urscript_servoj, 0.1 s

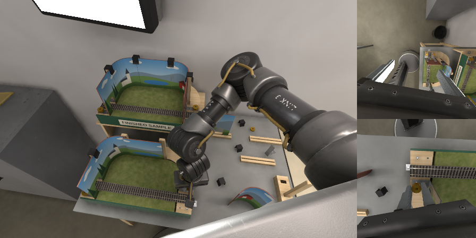R joints 79 7 -124 123 -65 -28 -150, 306 -105 98, 0 0 -100, 12 99 0, 24. L joints 163 59 -134 136 -84 39 -150, 330 401 498, 0 -1 -100, 82 -57 0, 110. Torso joints 930. Base. Head -14 52. Camera 123 -17 769, 60 -15 -79, -24 -97 0
servoj([1.3797, 0.1163, -2.1658, 2.1428, -1.1286, -0.4885, -2.6200]) # right
rq_move(199) # right
servoj([2.8535, 1.0271, -2.3396, 2.3654, -1.4623, 0.6796, -2.6201]) # left
rq_move(0) # left
set_torso([0.930])
set_base([0.000, 0.000, 0.0000])
set_head([-0.2450, 0.9069])

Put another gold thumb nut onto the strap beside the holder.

servoj([1.3667, 0.1183, -2.1698, 2.1235, -1.1208, -0.4945, -2.6394]) # right
rq_move(255) # right
set_base([0.000, 0.000, -0.0001])
